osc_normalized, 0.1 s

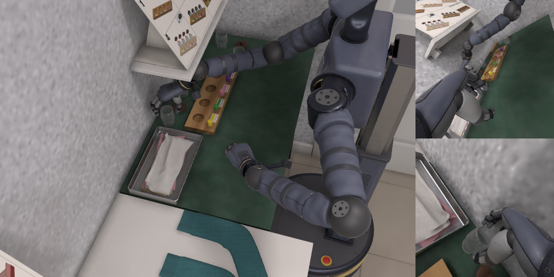R 662 72 69, 15 9 -98, 85 49 17, 64, tips 15 7 124, 24 86 126, 6 86 125, -10 40 66, -21 39 59. L 299 269 157, 21 -27 -94, -57 74 -35, 40, tips 15 -19 124, 21 -74 125, 4 -74 126, -13 -75 122, -28 -77 110. Base. Camera 67 1087 1372, 24 -57 -79, -94 -33 -5

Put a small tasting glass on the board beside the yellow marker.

[0.000, -0.001, -0.016, 0.000, 0.000, 0.000, -0.33, 0.000, 0.000, 0.000, 0.000, 0.000, 0.000, 0.000, 0.000, 0.000, 0.000, 0.000, 0.000, 0.000, 0.000, 0.000, 0.000, 0.000, 0.000, 0.000, 0.000, 0.000, 0.17, 0.000, 0.000, 0.000, 0.000, 0.000, 0.000, 0.000, 0.000, 0.000, 0.000, 0.000, 0.000, 0.000, 0.000, 0.000, 0.000, 0.000, 0.000]
